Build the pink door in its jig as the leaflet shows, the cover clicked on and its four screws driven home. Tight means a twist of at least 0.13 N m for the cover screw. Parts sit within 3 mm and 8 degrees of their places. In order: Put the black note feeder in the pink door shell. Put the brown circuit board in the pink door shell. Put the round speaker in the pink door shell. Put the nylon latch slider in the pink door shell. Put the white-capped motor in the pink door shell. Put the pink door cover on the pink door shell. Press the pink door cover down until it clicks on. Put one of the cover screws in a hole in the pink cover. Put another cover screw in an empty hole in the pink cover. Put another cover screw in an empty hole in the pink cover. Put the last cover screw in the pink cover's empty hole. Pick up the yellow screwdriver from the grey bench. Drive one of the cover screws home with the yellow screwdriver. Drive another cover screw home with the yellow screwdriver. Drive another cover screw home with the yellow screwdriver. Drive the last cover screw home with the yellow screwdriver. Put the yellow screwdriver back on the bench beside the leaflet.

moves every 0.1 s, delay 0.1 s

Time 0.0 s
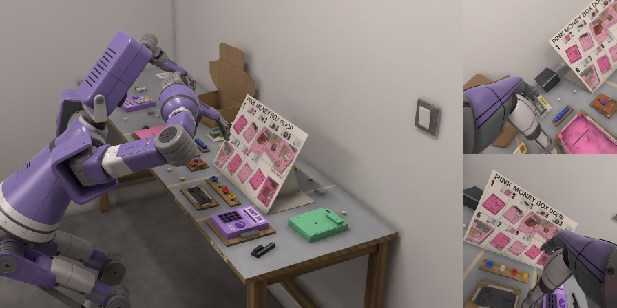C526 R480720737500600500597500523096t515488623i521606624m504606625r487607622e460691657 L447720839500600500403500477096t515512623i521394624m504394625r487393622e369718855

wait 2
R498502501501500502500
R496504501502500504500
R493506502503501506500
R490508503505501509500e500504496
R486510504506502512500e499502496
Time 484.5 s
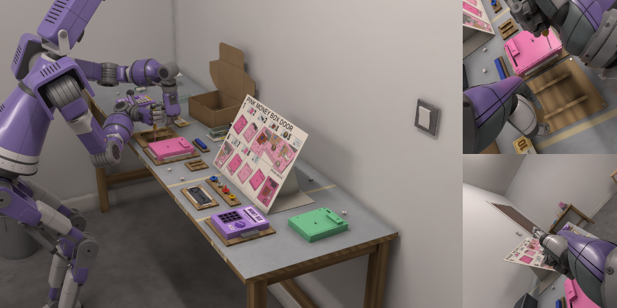C526 R440740839600497509508490401000t566594580i523544559m506542550r488541547e382761789 L429763876470582549457443570018t515476624i515430625m507457574r490460566e370721898

R496494505501484497500
R494495512500467498500e492513458
R489497515500453499500e498512437
R485499517501446499500e515502422
R481500514501443499500e531487414
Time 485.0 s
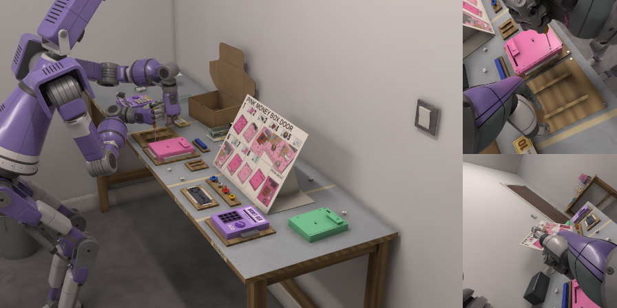C526 R436738846582495557556490418000t566595580i523544559m505542550r488541547e383765765 L429763876470582549457443570018t515476624i515430625m507457574r490460566e370721898

R478500511500443500500e540471414
R477500505500446500500e542458423
R478500501500450500500e538451434
R484502498499461500500
R489503498499473500500
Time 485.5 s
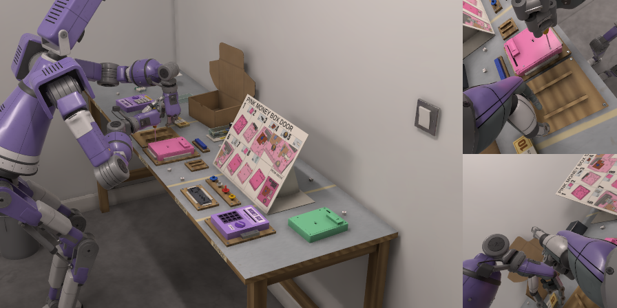C526 R421738851502494600599490497000t566595580i523544559m505542550r488541547e401747730 L429763876470582549457443570018t515476624i515430625m507457574r490460566e370721898

R495503499500486500500
R499501499
hold
hold
R501501500
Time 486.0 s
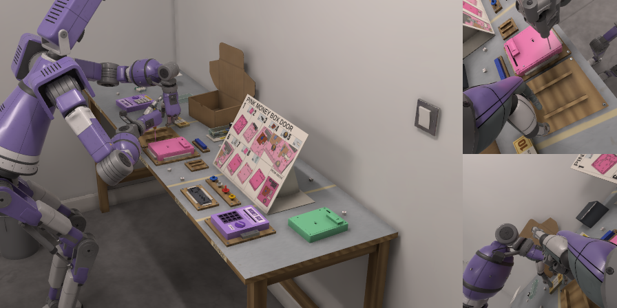C526 R419739851485494599598490515000t566595580i523544559m505542550r488541547e402744727 L429763876470582549457443570018t515476624i515430625m507457574r490460566e370721898

R500502500
R500503500
R499503500
R499504501
R499505502
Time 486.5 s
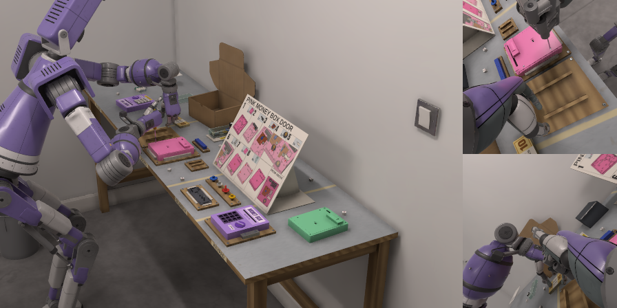C526 R419740851485494599598490515000t566594580i523544559m505542550r488541547e402744727 L429763876470582549457443570018t515476624i515430625m507457574r490460566e370721898

R499506501
R500505500500500501500
R500505500
hold
R501504500502501502500
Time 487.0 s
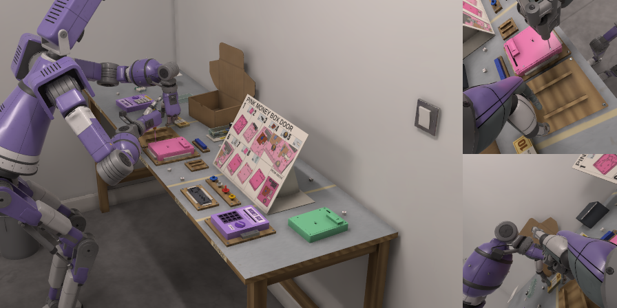C526 R418740851484496599598489515000t566594580i523544559m505542550r488541548e402744727 L429763876470582549457443570018t515476624i515430625m507457574r490460566e370721898

R503504501502506502500
R505505501502510501500
R505505501502512501500
R505505501502511502500
R503505501502507502500
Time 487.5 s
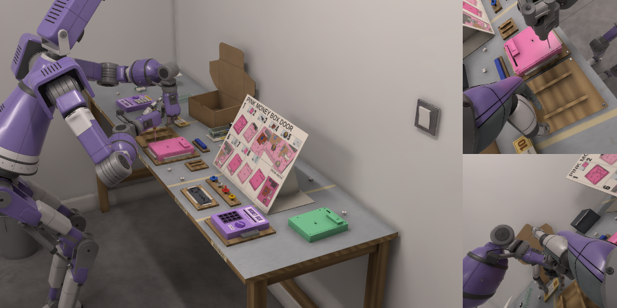C526 R420740852498496600599489502000t566594580i523544559m505542550r488541547e401747730 L429763876470582549457443570018t515476624i515430625m507457574r490460566e370721898

hold
hold
R503504501502507501500
R506504501502514501500
R507504501503516501500
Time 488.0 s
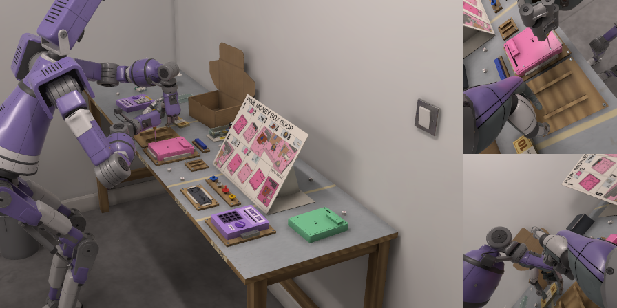C526 R423740852510497599599489489000t566594580i523544559m505542550r488541547e398751734 L429763876470582549457443570018t515476624i515430625m507457574r490460566e370721898

R506504501503515501500
R503505501502510501500
R501505500
hold
hold
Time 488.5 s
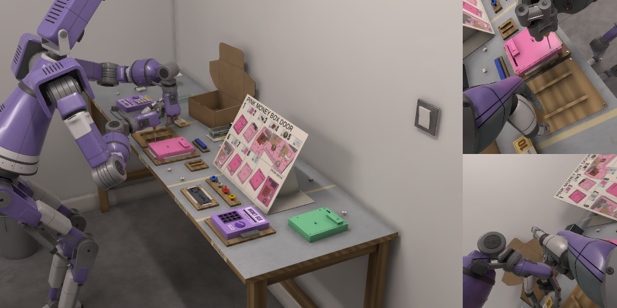C526 R425740852524496597596489475000t566594580i523544559m505542550r488541547e394756740 L429763876470582549457443570018t515476624i515430625m507457574r490460566e370721898

R503504500503505501500
R506504500503511501500e491510515
R508505499502517501500e486515524
R509505499502520501500e482517529
R508505498502519500500e482515528
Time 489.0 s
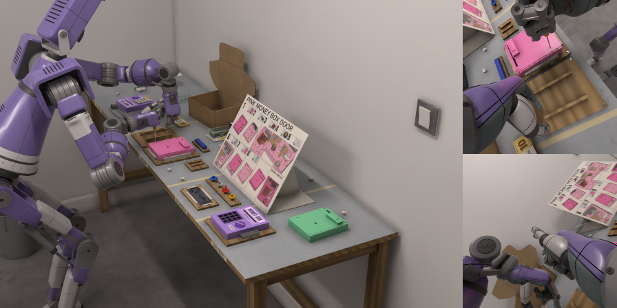C526 R429740851544496590589489456000t566594580i523544559m506542550r488541547e390761748 L429763876470582549457443570018t515476624i515430625m507457574r490460566e370721898

R506504498502515500500e486510522
R503504499503509500500
R502504500503504500500
hold
R500505500
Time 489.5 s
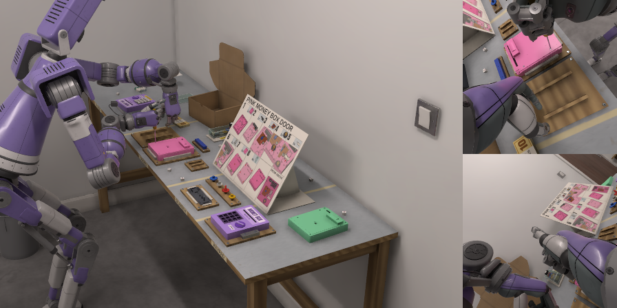C526 R431740851556496583582489444000t566594580i523544559m505542550r488541547e386763754 L429763876470582549457443570018t515476624i515430625m507457574r490460566e370721898

R500504500
R500501498
R501498497
R501497497
hold
hold
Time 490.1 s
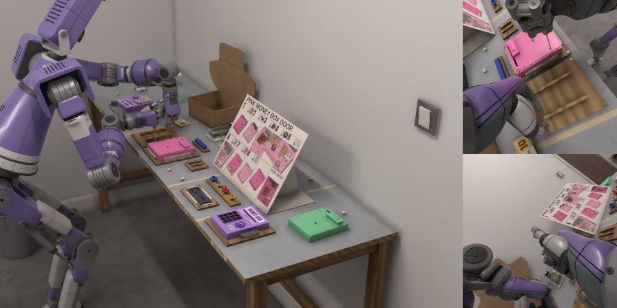C526 R431739850556495583582490444000t566594580i523544559m505542550r488541547e386763753 L429763876470582549457443570018t515476624i515430625m507457574r490460566e370721898

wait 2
R499501500
R499503501501500499500
R500504501
R500503501500500500500
hold
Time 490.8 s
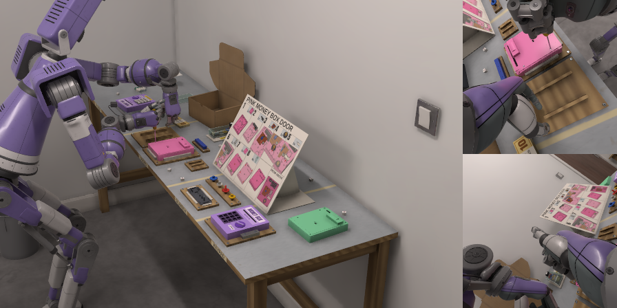C526 R431739850556494583582490444000t566594580i523544559m505542550r488541547e386763754 L429763876470582549457443570018t515476624i515430625m507457574r490460566e370721898

hold
hold
R503502498501506500500
R505502497501513500500
R506503497501515499500
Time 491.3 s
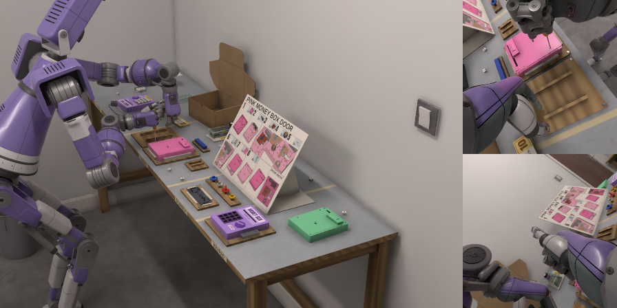C526 R432740849563495577577490437000t566594580i523544559m505542550r488541547e384765757 L429763876470582549457443570018t515476624i515430625m507457574r490460566e370721898

R505503497501513499500
R503503498501508500500
hold
hold
R503502498501508499500e499500511
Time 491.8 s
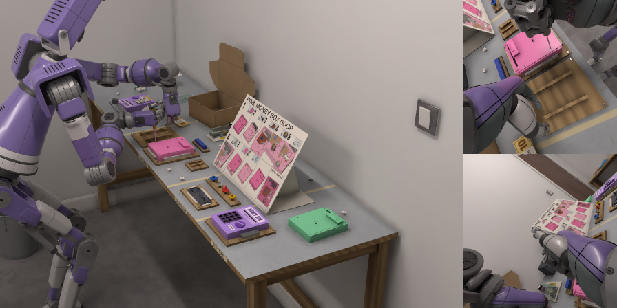C526 R433740848572495569569490428000t566594580i523544559m505542550r488541547e381766763 L429763876470582549457443570018t515476624i515430625m507457574r490460566e370721898

R506502496501515499500
R506503495501517499500
R505503495501515500500
R503503497501510500500
hold
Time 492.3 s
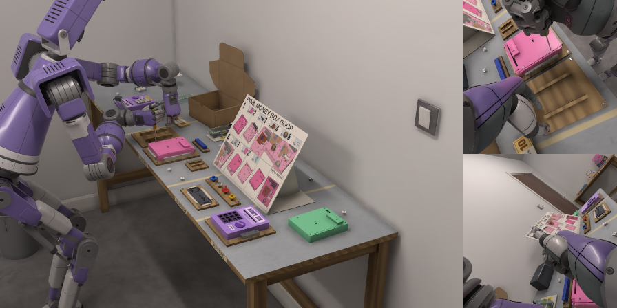C526 R436740845586495551550490414000t566594580i523544559m505542550r488541547e378766773 L429763876470582549457443570018t515476624i515430625m507457574r490460566e370721898

R500502499
hold
R500503499501502499500
R502503497501508499500
R504503495500514499500
R505503494500517499500
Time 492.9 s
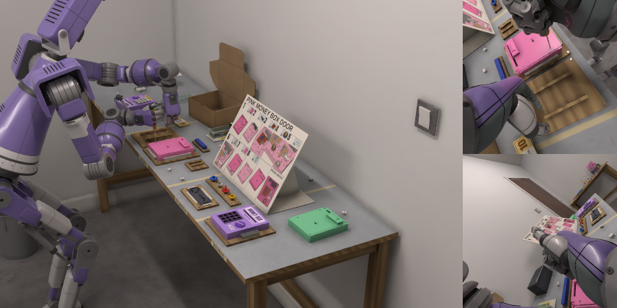C526 R437740844590494544543490410000t566594580i523544559m505542550r488541547e377766777 L429763876470582549457443570018t515476624i515430625m507457574r490460566e370721898

R504503494501515499500e500496520
R502503496501510499500
hold
hold
hold
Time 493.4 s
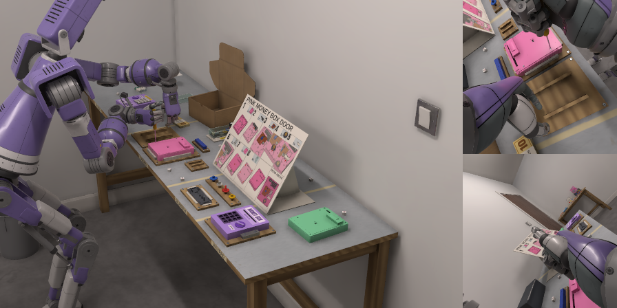C526 R438740842596495528527490404000t566594580i523544559m505542550r488541547e377765783 L429763876470582549457443570018t515476624i515430625m507457574r490460566e370721898

R500499499
R499497500501498499500
R497495504501487499500
R494495509500473499500e509504462
R489497511500460499500e517502440
R485500512500451500500e526493426
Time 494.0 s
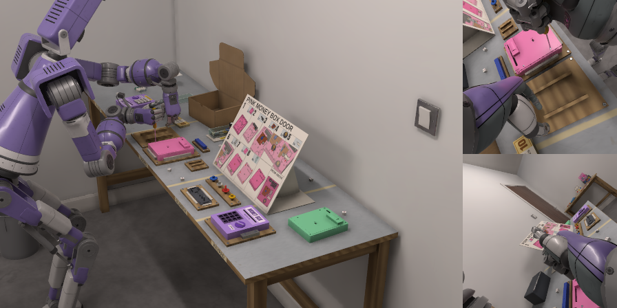C526 R436738845585494552551490415000t566595580i523544559m505542550r488541547e380766769 L429763876470582549457443570018t515476624i515430625m507457574r490460566e370721898

R480500511500447500500e535480418
R478500508500448500500e540466423
R480500504500452500500e538459434
R482500500500458500500e532458446
R487502498500468500500
